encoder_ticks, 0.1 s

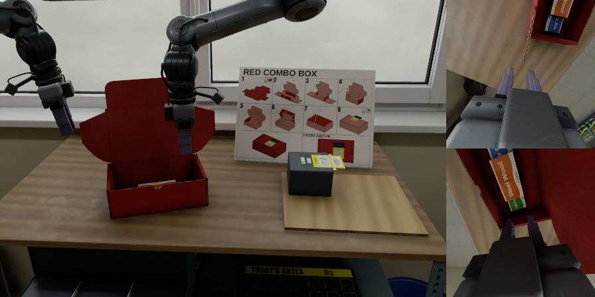R joints 56 25 -97 99 -72 -33 72, 332 -82 139, 0 1 -100, 100 -2 0, 30. L joints 43 49 -67 103 -73 -25 45, 399 212 189, 2 -18 -98, -100 -6 0, 30. Torso joints 660. Base. Camera -638 -26 561, 90 -15 -41, -16 -99 -1
2688,2330,942,3175,1228,1667,2865,30,2537,2602,1288,3218,1216,1766,2561,30,660,0,0,2048

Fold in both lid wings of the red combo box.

2693,2416,957,3216,1233,1679,2857,30,2538,2601,1288,3218,1216,1766,2561,30,660,0,0,2048
